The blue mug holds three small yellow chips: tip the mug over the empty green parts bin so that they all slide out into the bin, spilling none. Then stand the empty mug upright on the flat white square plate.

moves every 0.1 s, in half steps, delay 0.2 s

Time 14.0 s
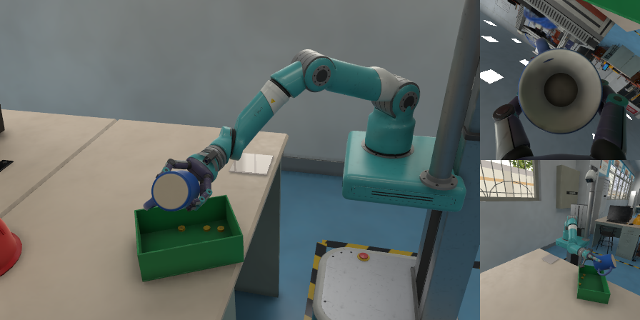C530 R465620432454499411572558462069t500458622i510541623m490542623e541585505

R511488528529508525500
R514490536529506525500
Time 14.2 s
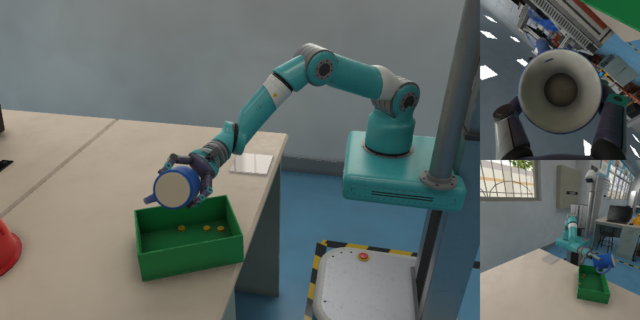C530 R465619434452503412566567466069t500458622i510541623m490542623e542582505

R516492540530504523500
R518494544530504523500
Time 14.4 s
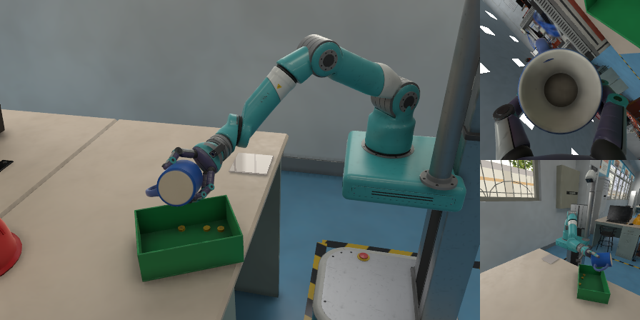C530 R467618437449508414558576472069t500458622i510541623m490542623e544577507

R520496548530504523500
R521498552532502522500
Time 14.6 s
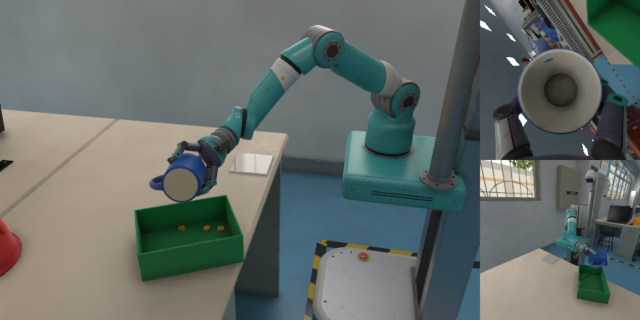C530 R468618442447513416551584481069t500458622i510541623m490542623e547572509

R522500555532502522500
R523502556532500522500
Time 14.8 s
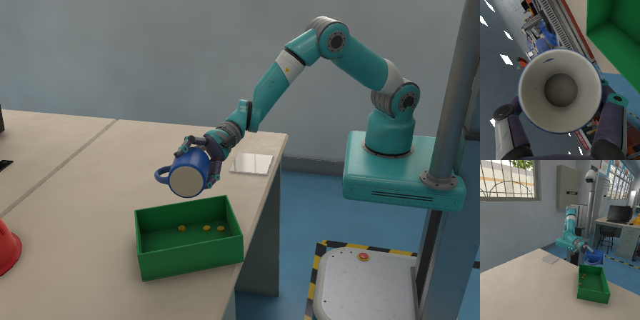C530 R471618447444518419543590490069t500458622i510541623m490542623e550567511

R522504558533498520500
R523506559534498519500
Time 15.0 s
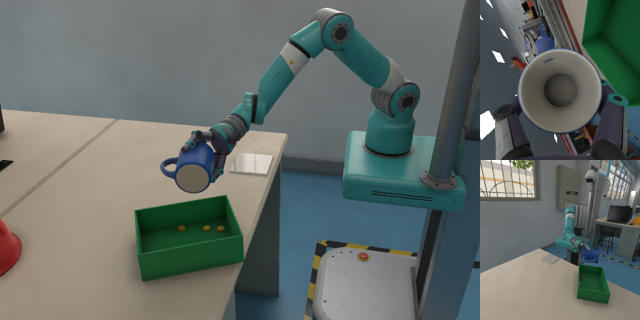C530 R473618453442523422535594501069t500458622i510541623m490542623e552563514

R525506563533498517500
R525508563533496517500
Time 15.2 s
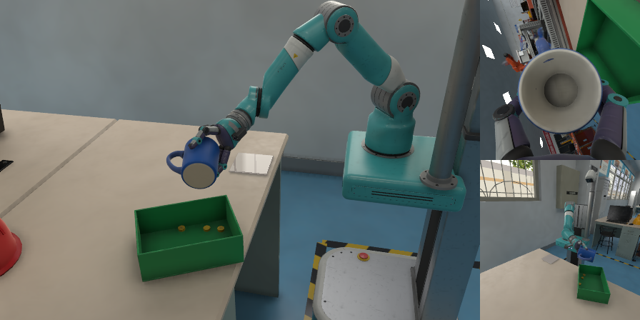C530 R475619460441528425528595513069t500458622i510541623m490542623e555560517

R524510565534496519500
R524510565533496517500
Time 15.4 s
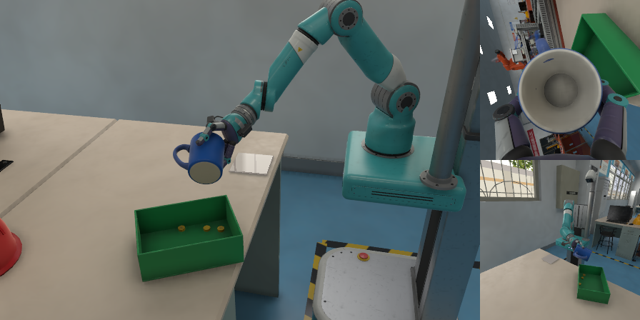C530 R478620467439533428522594525069t500458622i510541623m490542623e558556520

R527510565534494516500
R527510565535492514500
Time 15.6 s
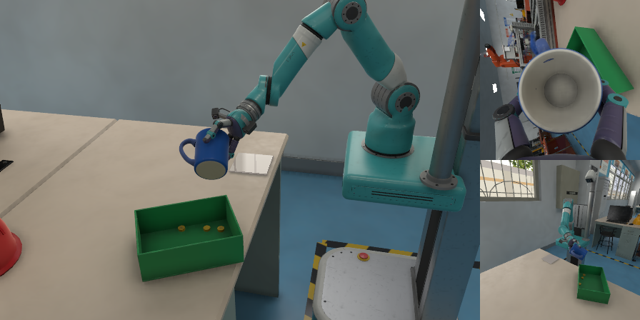C530 R481621474438538432515592537069t500458622i510541623m490542623e561554522

R525512566535492514500
R525514566534492513500
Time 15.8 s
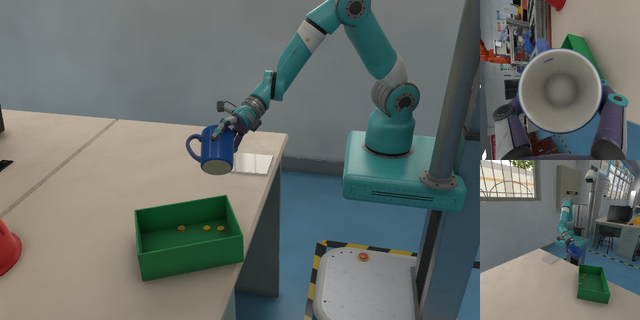C530 R484622481437543435508587549069t500458622i510541623m490542623e564551525

R525514566534490513500
R524516565535488511500
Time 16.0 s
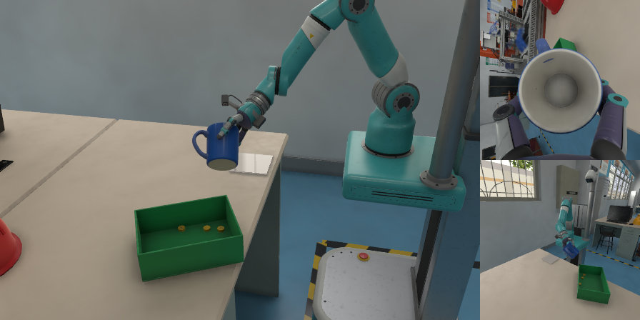C530 R486624488436548439502580560069t500458622i510541623m490542623e567549528

R524516565536488510500
R525518563536488510500
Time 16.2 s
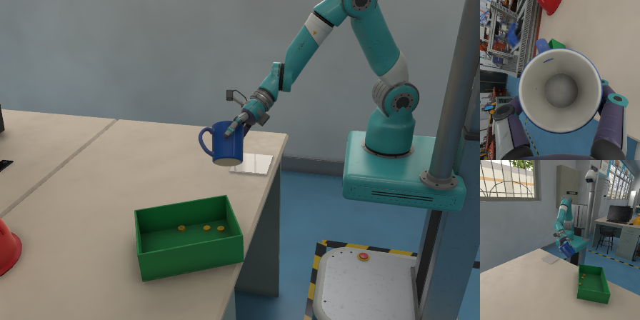C530 R489625495436552443496571570069t500458622i510541623m490542623e569548530

R523518562535486509500
R522518561533484507500
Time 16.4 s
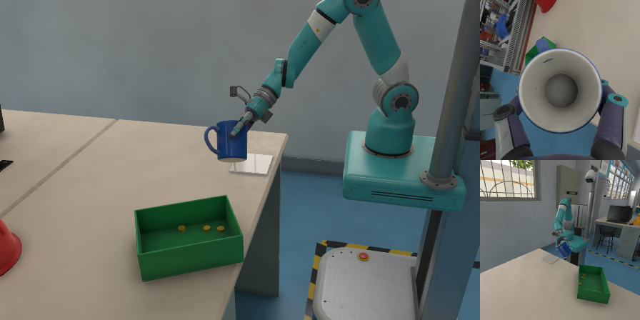C530 R492628502437557448490561579069t500458622i510541623m490542623e572547532

R522520561535484506500
R520522557535484506500
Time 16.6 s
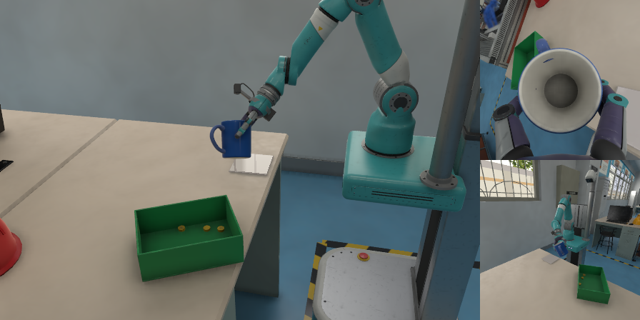C530 R494630509438561452483550585069t500458622i510541623m490542623e573546534

R520522554535482506500
R520522548533482504500
